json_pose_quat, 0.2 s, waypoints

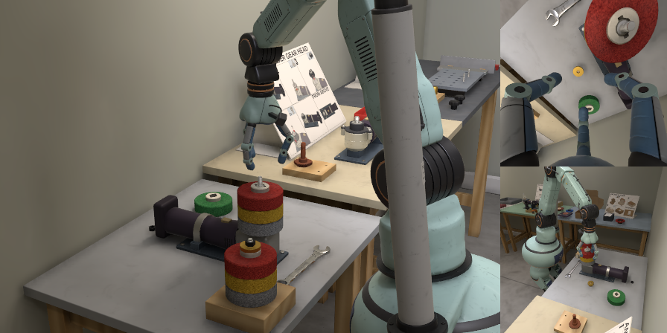R 380 -188 208, 0 1 -100, 89 46 0, 73, tips 0 -46 147, 38 22 147, -38 22 147. Base. Camera -313 1078 747, 46 -81 -36, -87 -49 -2
{"arm": {"position": [0.380, -0.188, 0.208], "rotation": [0.002, -0.517, -0.856, -0.004], "gripper": 0.073, "thumb": [0.000, -0.046, 0.147], "index": [0.038, 0.022, 0.147], "middle": [-0.038, 0.022, 0.147]}, "base": [0.000, 0.000, 0.000]}

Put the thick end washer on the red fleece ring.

{"arm": {"position": [0.400, -0.225, 0.080], "rotation": [-0.002, -0.408, -0.913, -0.004], "gripper": 0.066, "thumb": [0.000, -0.041, 0.147], "index": [0.036, 0.020, 0.147], "middle": [-0.036, 0.020, 0.147]}, "base": [0.000, 0.000, 0.001]}
